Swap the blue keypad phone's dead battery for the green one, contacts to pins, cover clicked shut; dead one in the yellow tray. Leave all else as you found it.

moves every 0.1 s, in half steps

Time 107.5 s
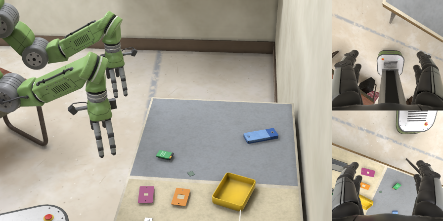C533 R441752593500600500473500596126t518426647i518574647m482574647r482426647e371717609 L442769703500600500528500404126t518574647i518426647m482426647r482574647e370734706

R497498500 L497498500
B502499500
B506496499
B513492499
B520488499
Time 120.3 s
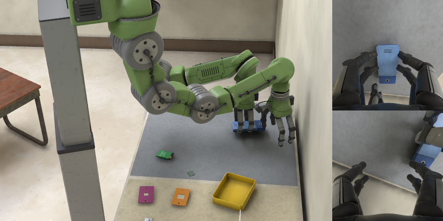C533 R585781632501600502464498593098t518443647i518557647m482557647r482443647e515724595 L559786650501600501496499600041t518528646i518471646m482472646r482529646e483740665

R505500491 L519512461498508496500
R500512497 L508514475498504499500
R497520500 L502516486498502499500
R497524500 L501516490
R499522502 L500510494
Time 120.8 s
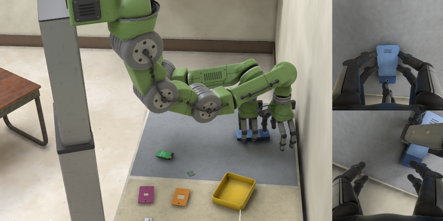C533 R585786631499600502464498593099t518442647i518557647m482557647r482443647e516724596 L561791644502600501499499600041t518528646i518471646m482472646r482529646e485739662

R498520499
R498514499
R497512497
R497510497
R498510496
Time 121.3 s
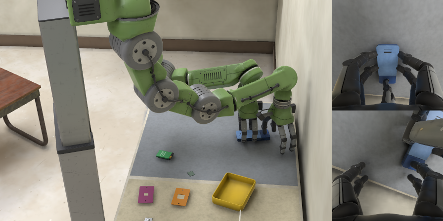C533 R586788631499600503464497593101t518442647i518559646m482557647r482443647e517725595 L561791644502600500499500600041t518528646i518471646m482472646r482529646e485739662

R497510497
Ri500497501
hold
hold
Ri500496502 L497496500500500497500
R497510497 L497494500501500493500
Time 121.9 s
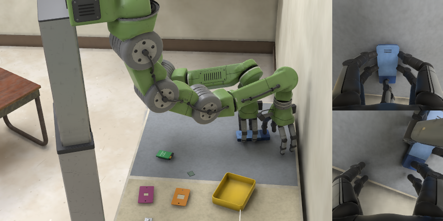C533 R586789631499600504464496593101t518442647i518559646m482557647r482443647e517725595 L561791644503600500499500600041t518528646i518471646m482472646r482529646e485739662

L497492500501500493500
Ri500495502 L497490500500502494500
Ri500494502 L497492500
L497492500
Ri500494502
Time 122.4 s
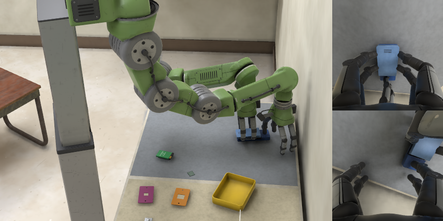C533 R586789631499600504464496593101t518442647i518559646m482557647r482443647e517724595 L560789644507600500500500600041t518528646i518471646m482472646r482529646e482740663

Ri500493502
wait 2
Ri500492502
hold
Ri500492501 L502500501
hold
Ri500491501
R497510497
Ri500491502
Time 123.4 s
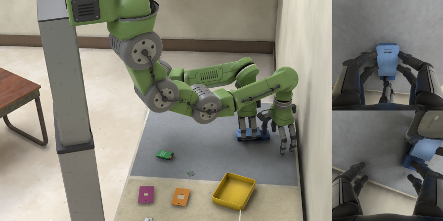C533 R586789631499600504464496593100t518442647i518559646m482557647r482443647e517724595 L561789644507600500500500600041t518528646i518471646m482472646r482529646e483740663

R497508497 L497498500
R496496502i500491502 L494492500502500504500
R493482505t500502500i500492501m500497500r500502500 L490486505502500507500
R495466506t500508500i500492500m500492500r500508500 L484484524
R495458506t500511500i500491498m500488500r500511500 L476486545
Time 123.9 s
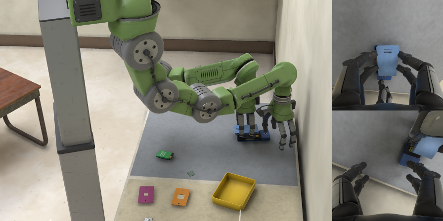C533 R585784632500600502464498593086t518447647i518549647m482552647r482447647e516724596 L558786648504600501500499600041t518528646i518471646m482472646r482529646e482740663

R484472510498506496500t500510500i500490494m500488498r500511499 L469486569499500502500t500476491m500536485r500462483
R474488514498512493500t500507499i500488489m500488492r500512493 L463484587
R467496519501516490500t500505497i500487485m500487486r500512488 L461484596
R465498522502518489500t500505495i500489490m500488487r500513486 L462482597503500503500
R462498522502520489500t500507491i500497494m500490491r500511490 L465484592
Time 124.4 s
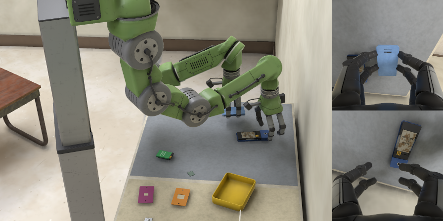C533 R578781637508600502477500597055t518459643i518530632m482531632r482468633e509727595 L549781672504600500500500600041t518528646i518471646m482471646r482529646e474743670

R462498522502520489500t500509488i500497498m500497496r500503495 L468486581
R462500522502520489500t500511489i500497499m500497499r500502498 L476490561500498503500
R462500522502520489500t500509494i500497500r500502500 L483492541
R467506519501520490500t500504502i500494498m500493498r500508498 L490496520
R473514516501516490500t500493505i500499500m500499500r500502500
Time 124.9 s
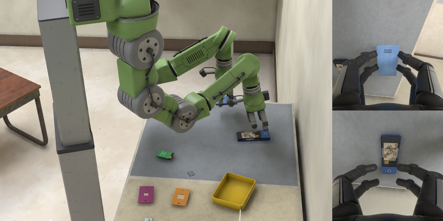C533 R569782643519598501496500600038t518471633i518525629m482525629r482475630e499732594 L544779684503600500499500600041t518528646i518471646m482471646r482529646e471743673

R481522510t500498499
R490522505500502497500t500502496
R496514502
hold
Rt500502499
Rt500502500
hold
